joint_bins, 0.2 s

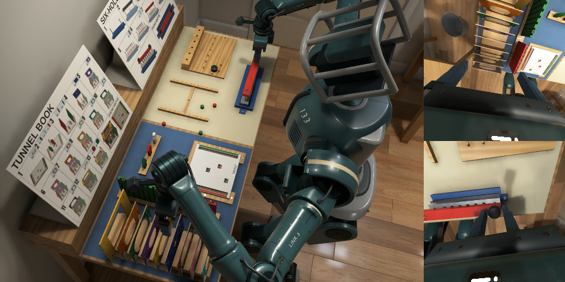R joints 47 96 -53 129 -90 83 -152, 304 -384 898, 0 1 -100, 11 -99 -1, 34. L joints 110 72 -82 105 -76 115 -143, 384 372 1084, -1 0 -100, 0 -100 0, 110. Torso joints 346. Base. Camera 223 770 2067, 11 -53 -84, -97 -26 4

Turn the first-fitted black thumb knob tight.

128 128 128 128 128 128 128 97 128 128 128 128 128 128 128 255 128 128 128 128
